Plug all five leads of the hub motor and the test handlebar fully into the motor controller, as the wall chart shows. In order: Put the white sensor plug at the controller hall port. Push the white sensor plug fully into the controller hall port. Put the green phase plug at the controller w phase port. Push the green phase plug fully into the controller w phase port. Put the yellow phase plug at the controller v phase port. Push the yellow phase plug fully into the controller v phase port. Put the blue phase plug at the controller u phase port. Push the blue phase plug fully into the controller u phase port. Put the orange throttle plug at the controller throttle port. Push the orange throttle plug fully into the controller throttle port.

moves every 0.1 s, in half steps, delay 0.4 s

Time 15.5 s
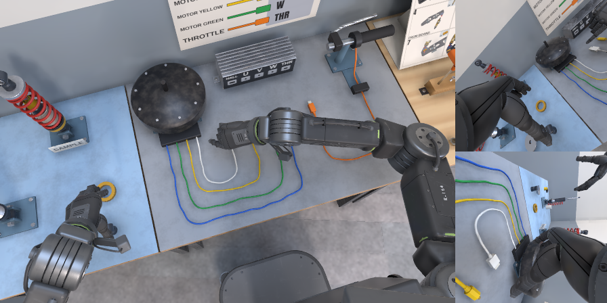C570 R496696333477580556408500461061t513489603i513589604m506537562r491534556l482533550e600670311 L433668277500600500528500404081t513510603i518411604m503410605r489410602l476412586e414650188

R506498497
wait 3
R500532506t500502501i500494502
R498564513t500507501i500488496
R498588518497498500500t500510498i500485491
R498588518t500512494i500489487
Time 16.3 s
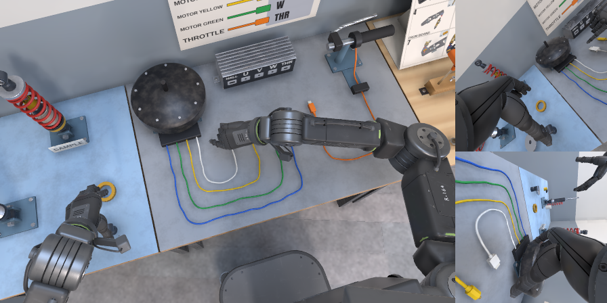C570 R497696333477580556408500461061t513489603i513589604m506537562r491534556l482533550e600670311 L433668277500600500528500404081t513510603i518411604m503410605r489410602l476412586e414650188

R498562513i500491490
Ri501490495
R503508500t501499491i501491499
Rt499501488
Rt500509491
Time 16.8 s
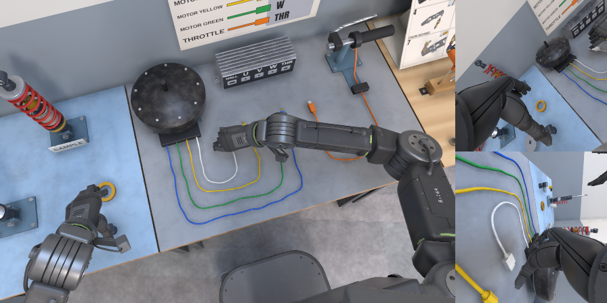C570 R496712336476581554408500460035t512505605i513569593m506537562r491534556l482533550e599677308 L433668277500600500528500404081t513510603i518411604m503410605r489410602l476412586e414650188

R501498499t501510494
Rt501510498
R500510503t500503499i501495498m500500499r500500499l501500499
R497530511503502500500t499497500i500500499m499500500r501500500l501500500
R495544515t500501500i500501500
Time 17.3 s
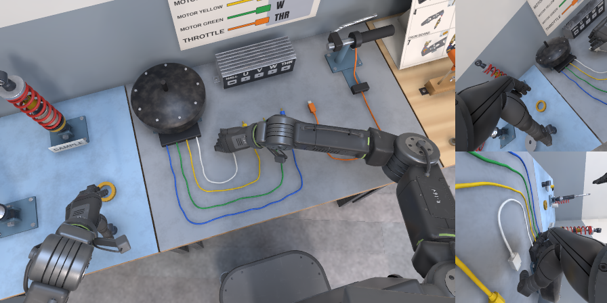C570 R496713337476580554408500460023t513513591i514560592m506537562r491534556l482533550e599678308 L433668277500600500528500404081t513510603i518411604m503410605r489410602l476412586e414650188

R495546513t501505499i501496499m500500499r500500499l500500499
R500536506500502500500t501501500i500501501m501500500r499500500l500501500
R501520501t500501500
Rm500500501r500500501
Rt500501500
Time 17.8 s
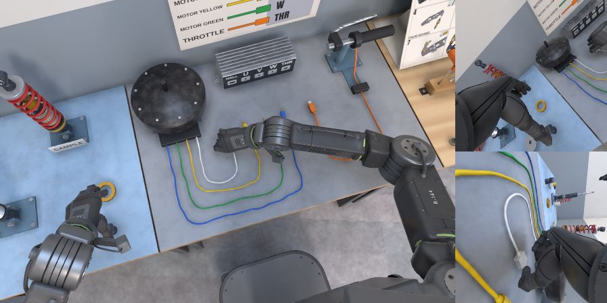C570 R494720339477580555408500461018t513517591i514558591m505537562r492534555l482532550e597680307 L433668277500600500528500404081t513510603i518411604m503410605r489410602l476412586e414650188

Rl500499500
hold
R501500499501500501500
R503504497
R504506499
R504508499
R501506499
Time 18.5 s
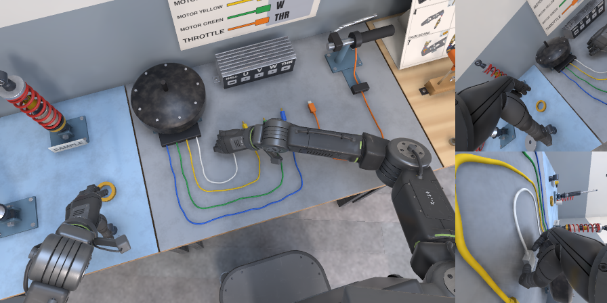C570 R494722339477580556408500462017t514519591i514560592m505537563r492533556l482532550e597682307 L433668277500600500528500404081t513510603i518411604m503410605r489410602l476412586e414650188

R501506499
R501498499
hold
hold
hold
Ri500501500
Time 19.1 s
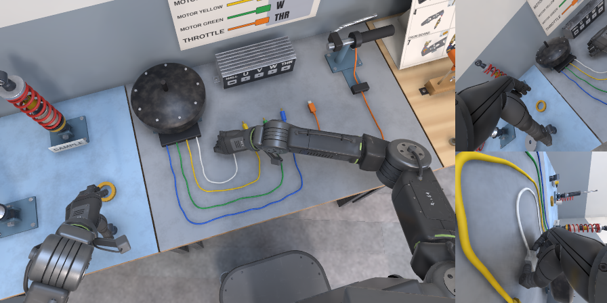C570 R494723339477580556408500462017t514519590i514560591m505537563r492533556l482532550e597682306 L433668277500600500528500404081t513510603i518411604m503410605r489410602l476412586e414650188

hold
Rt500504500i500496500
Rt501505500
R504498499i501495500
Ri501495500
Ri500495500
R501500499t500498499i500499499
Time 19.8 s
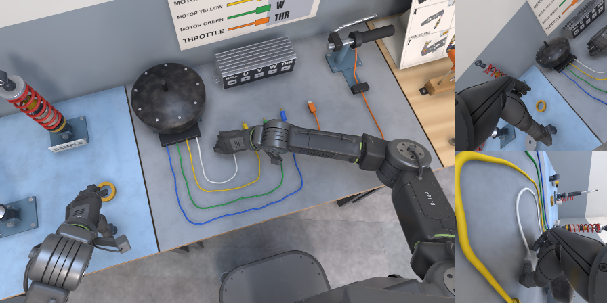C570 R494723339477580556408500462013t514521591i514558592m505537563r492533556l482532550e597682306 L433668277500600500528500404081t513510603i518411604m503410605r489410602l476412586e414650188

Rt500502498i501497498m500500498r500501498l500501499
Rt500505498i501496497m500500497r500500497l501500498
Rl501500498
Ri500496499m500500497r500500498l501500498
Rt500502500i500497500r500500498l500500498
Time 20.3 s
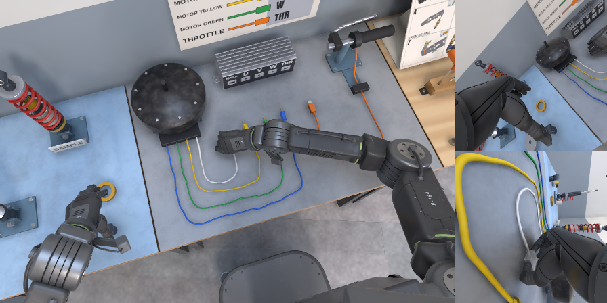C570 R495723339477580556408500462011t514522590i515554591m505537562r492534555l482533550e597682306 L433668277500600500528500404081t513510603i518411604m503410605r489410602l476412586e414650188

Rm500500497r500500498l500500498
hold
Rr500501499l500501499
R501498499
R501490499
R501480501
R500466511499502501500
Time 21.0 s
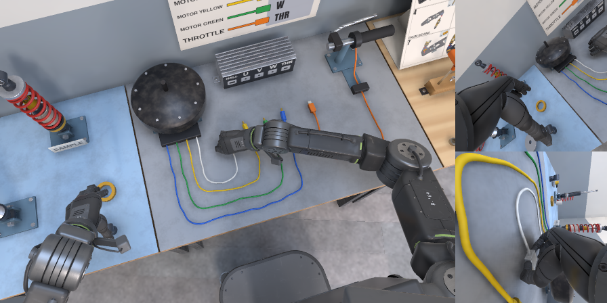C570 R495723339477580556408500462010t514523590i515554592m505537556r492534551l482533546e597682306 L433668277500600500528500404081t513510603i518411604m503410605r489410602l476412586e414650188

R496462528499504501500
R489468559499506501500
R486480584497506500500
R485490601499508501500i501496498
R489494606499508501500t500503499r500501499l500500499
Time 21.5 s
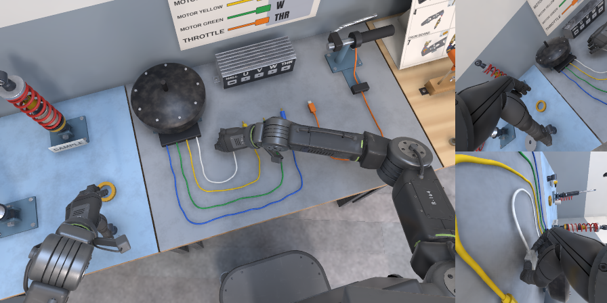C570 R494719341477580556407499463010t514523590i515554592m505537556r492534550l482534546e596680307 L433668277500600500528500404081t513510603i518411604m503410605r489410602l476412586e414650188

R502498605499508501500i501495498m500500499l500501499
R519500597499506501500t501504498m500500498r500501498l500501498
R538502579500506503500t501505498i501494498m500500498
R549502561t500506498i501493497m500501498r499501498
R542502545l500500499
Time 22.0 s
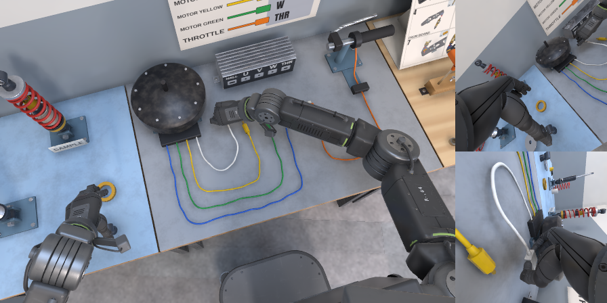C570 R492717362480581555405498467010t514523591i515554592m505537556r492535550l482534545e585675310 L433668277500600500528500404081t513510603i518411604m503410605r489410602l476412586e414650188

R529502531t500504499i501495498m500501499
R514500517t500502499i500497499
Rm500499501r500499501l501500501
Rm500499502
Rr500499502l501499502
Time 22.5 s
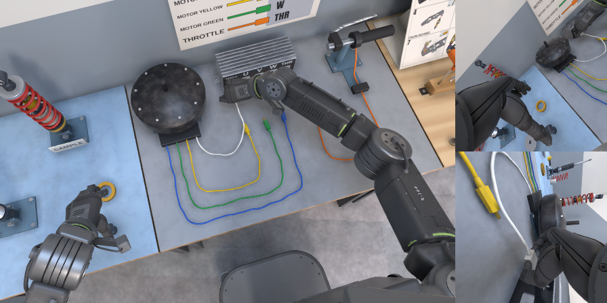C570 R499717376480581555405497470010t515523591i515554592m505538553r491536547l482535543e582675310 L433668277500600500528500404081t513510603i518411604m503410605r489410602l476412586e414650188

Rm500500502
hold
R501500501499498499500
R501500504497498500500
R503500506
R503498506
R503498506
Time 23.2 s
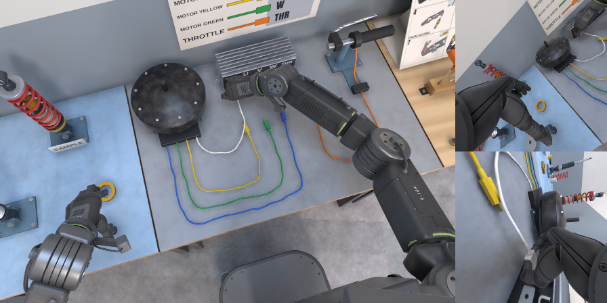C570 R500717377480581555405497470010t515523590i515554592m505537556r491535550l482534545e581674310 L433668277500600500528500404081t513510603i518411604m503410605r489410602l476412586e414650188

R501498504
R500498503
hold
hold
Ri501496498
